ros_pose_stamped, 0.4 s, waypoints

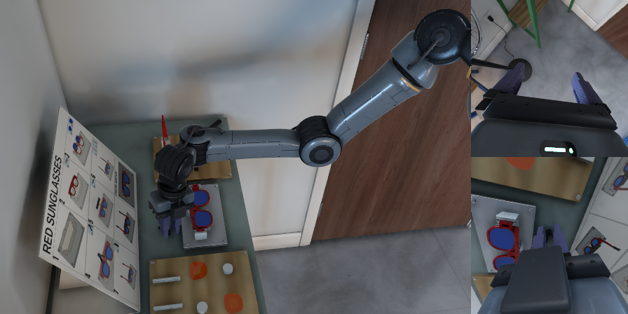R 480 -615 861, 16 0 -99, 91 -37 15, 19. L 476 47 946, -10 -51 -85, -97 25 -3, 94. Base. Camera 951 -108 1811, -58 -40 -71, -60 80 4
right_pose: {position: {x: 0.4798, y: -0.6146, z: 0.8609}, orientation: {x: 0.826, y: 0.557, z: 0.068, w: 0.046}}
right_gripper: {position: 0.0192}
left_pose: {position: {x: 0.4757, y: 0.0467, z: 0.9455}, orientation: {x: 0.585, y: -0.764, z: 0.179, w: 0.205}}
left_gripper: {position: 0.0940}
base: {forward: 0.0000, left: 0.0000, turn_left: 0.000}

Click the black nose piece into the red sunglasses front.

right_pose: {position: {x: 0.4784, y: -0.6210, z: 0.8349}, orientation: {x: 0.823, y: 0.561, z: 0.072, w: -0.056}}
left_pose: {position: {x: 0.4755, y: 0.0464, z: 0.9454}, orientation: {x: 0.585, y: -0.764, z: 0.179, w: 0.205}}
